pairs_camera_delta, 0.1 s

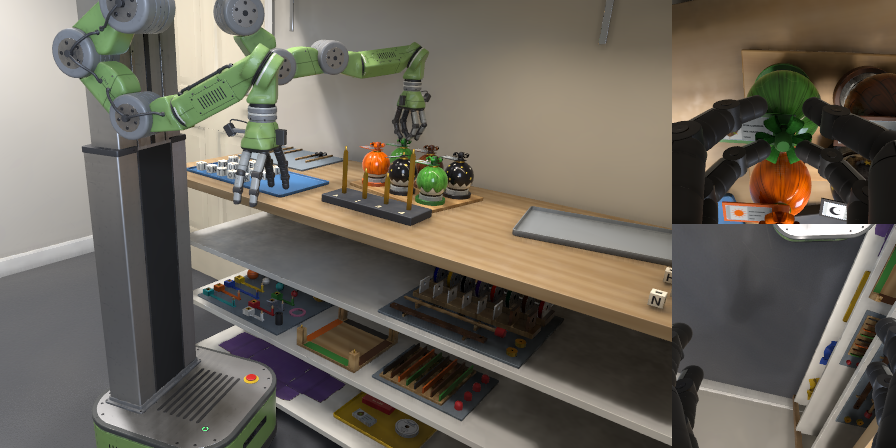R -156 -72 1185, -4 94 33, 36 -29 89, 126, tips 18 -74 147, 18 74 147, -18 74 147, -18 -74 147. L 241 -294 1852, -4 94 33, 63 28 -72, 24, tips 18 20 146, 18 -20 146, -18 -18 145, -18 17 145. Base. Camera 478, 4 -94 -33

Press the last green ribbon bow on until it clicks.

R: position x=+1 y=+0 z=+0 | L: position x=+0 y=+10 z=+2 rotation rx=-0.1 ry=-0.1 rz=+0.1 grip=+1 thumb thumb_x=+0 thumb_y=+0 thumb_z=+0 index index_x=+0 index_y=-1 index_z=+0 middle middle_x=+0 middle_y=-4 middle_z=+1 ring ring_x=+0 ring_y=+3 ring_z=+1 | base forward=+0 left=+0 turn_left=+0.0
